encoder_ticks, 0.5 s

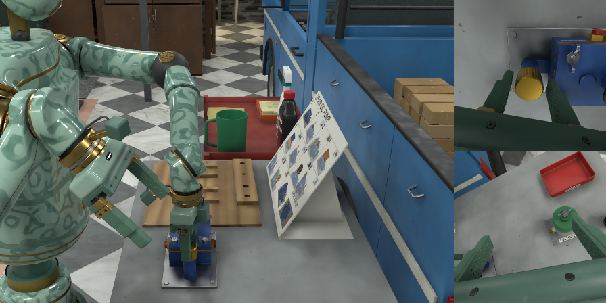R joints -5 61 53 141 121 -127 -98, 352 -431 345, 68 -2 -73, -15 -98 -12, 110. L joints 97 -15 -118 75 -103 75 -126, 395 -120 73, 2 0 -100, 21 98 1, 46. Torso joints 379. Base. Camera 438 -1152 763, 3 91 -40, 100 -3 1
1992,2746,2655,3648,3420,607,932,110,3149,1883,710,2903,877,2899,620,46,379,0,0,2048

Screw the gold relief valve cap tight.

1992,2746,2655,3648,3421,607,932,110,3118,1895,748,2900,812,2946,1245,46,378,0,0,2048
